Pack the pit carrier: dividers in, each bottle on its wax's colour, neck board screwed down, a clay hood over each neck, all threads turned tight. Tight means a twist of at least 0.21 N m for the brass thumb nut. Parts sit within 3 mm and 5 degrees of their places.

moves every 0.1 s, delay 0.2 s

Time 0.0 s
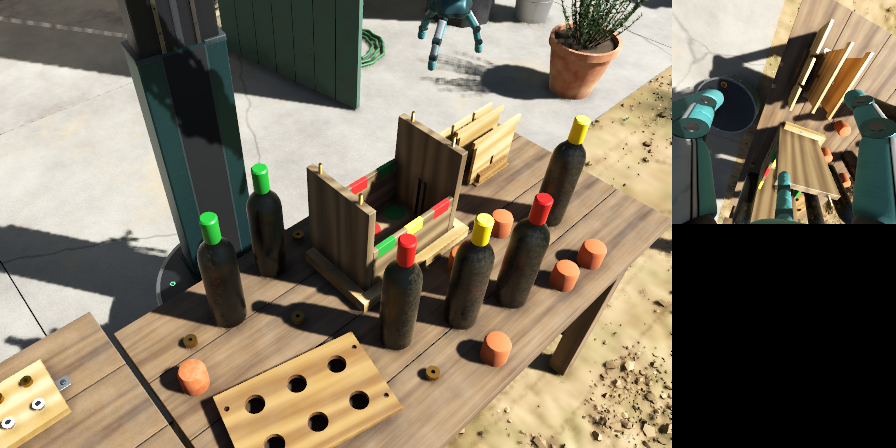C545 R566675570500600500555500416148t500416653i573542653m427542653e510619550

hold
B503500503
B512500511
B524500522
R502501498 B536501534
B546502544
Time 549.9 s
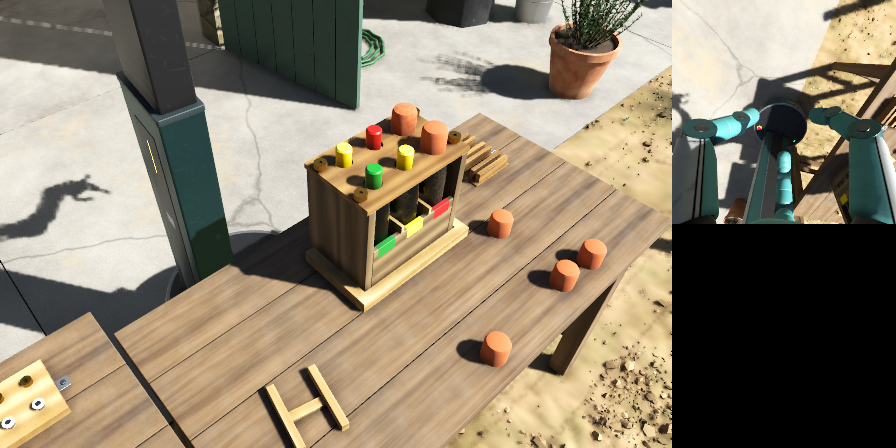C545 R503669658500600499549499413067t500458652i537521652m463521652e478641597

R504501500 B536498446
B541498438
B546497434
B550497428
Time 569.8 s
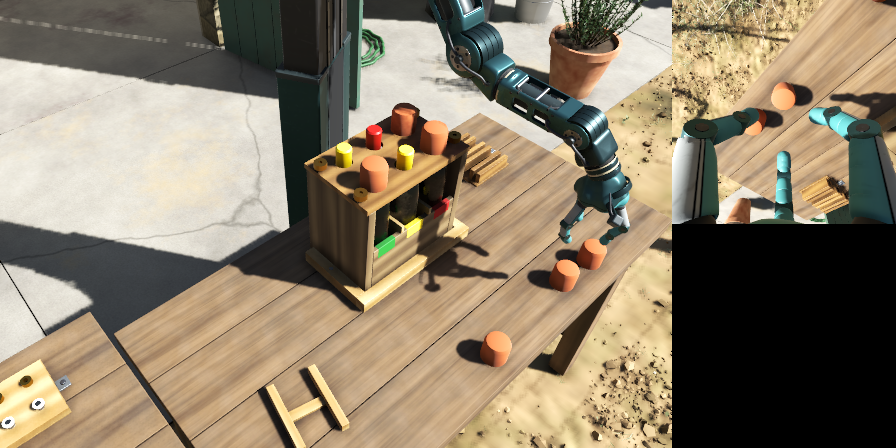C545 R629719457500600500417500556068t500458653i536521653m463521653e570648514

R500521500e499522501
R500521500e500522501
R500519500e499523501
R500513500e499521502
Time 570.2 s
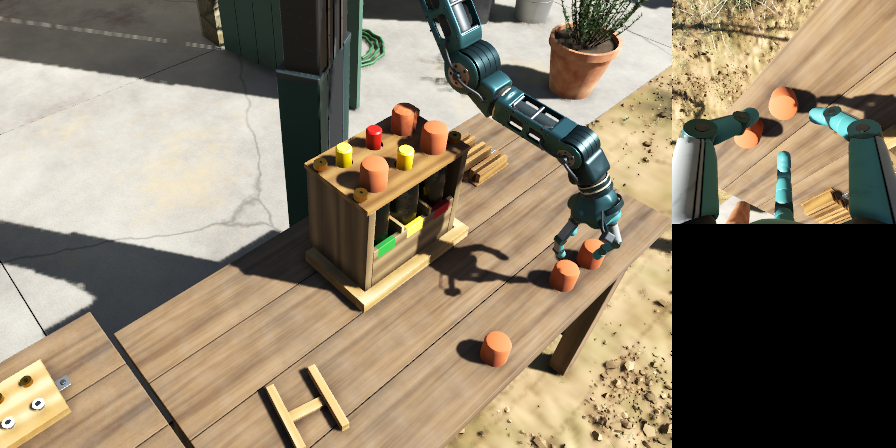C545 R629729457500600500417500556068t500458653i536521653m463521653e570658514

hold
hold
hold
hold
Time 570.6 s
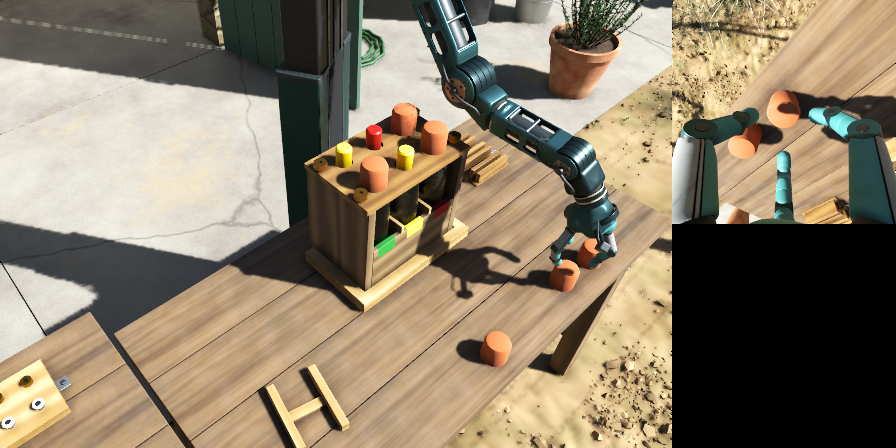C545 R629733457500600500417500556068t500458653i536521653m463521653e570663514

hold
R501510500
R501520499
R501526499
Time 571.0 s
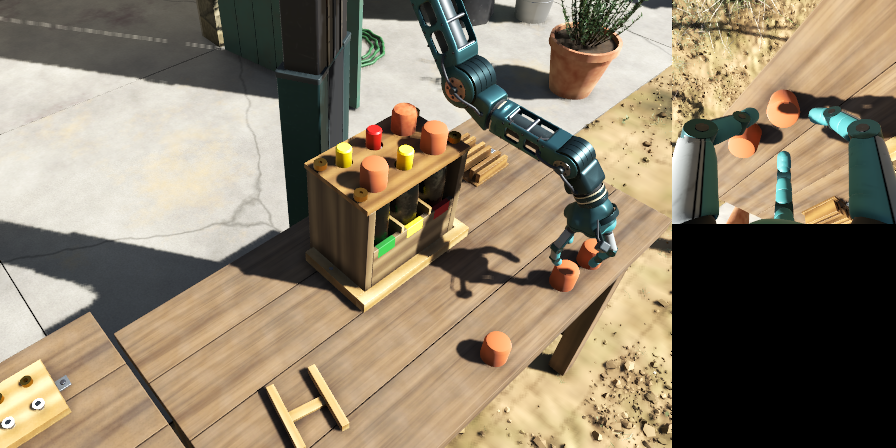C545 R629733457500600500417500556068t500458653i536521653m463521653e570663514

R501527499499500500500t500503500i497498500m503498500
R500525499t500503499i496498499m504498499
R500519500t500507499i491495498m509495498
R500510500t500502500i498499500m502499500
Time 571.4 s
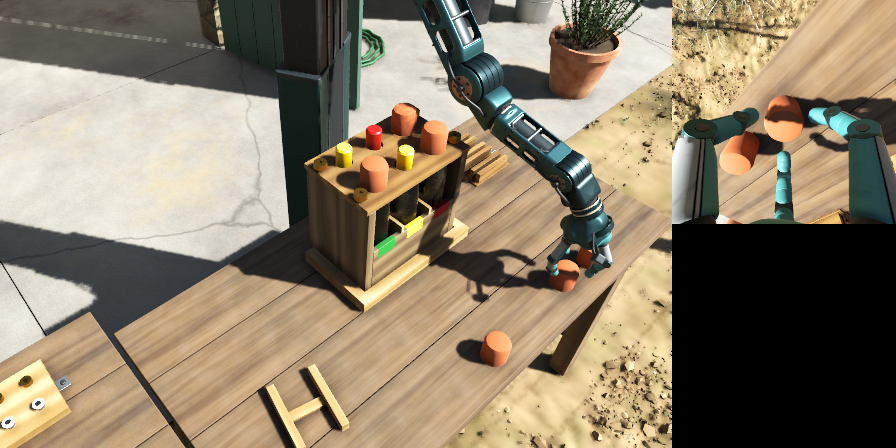C545 R629744457500600500417500556065t500459653i535520653m464521653e575658510

Rt500505499i495497499m506497499
Rt500498501i503502501m497501501
Rt500502501i499499501m501499501
Rt500503501i497498501m499501501
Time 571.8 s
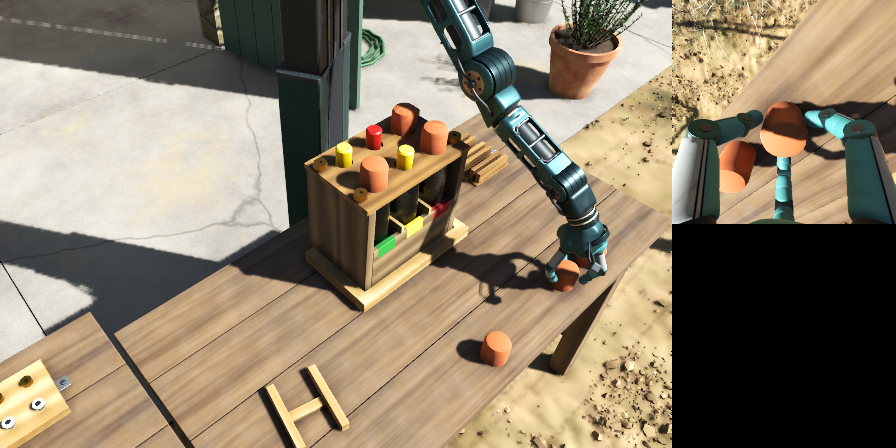C545 R629748457500600500417500556055t500463652i531518652m469518652e577655507

Rt500505500i496498500
Rt500506500i495497500
Rt500503499i497498499m503498499
Rt500506498i492495497m509495497
Rt500510496i487492495m514492495
Rt500512496i485492494m514492495
R500499500
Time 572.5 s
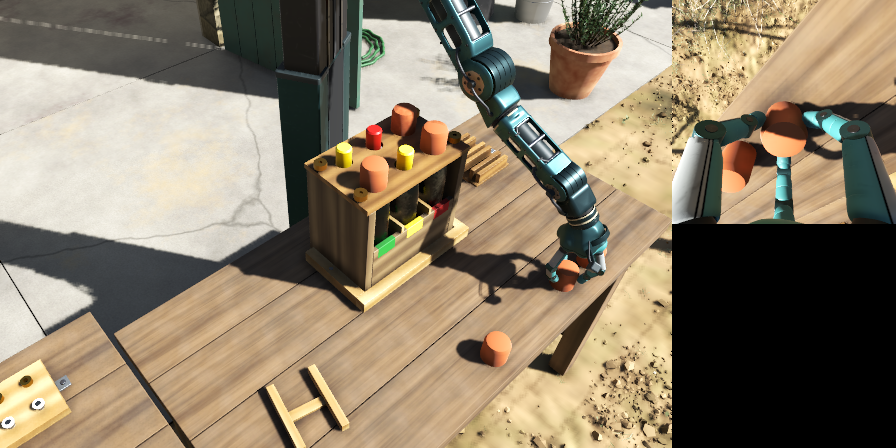C545 R629748457500600500417500556049t500467652i528516652m471517652e577655508

R500492500
R500483500
R500473500
R500468500
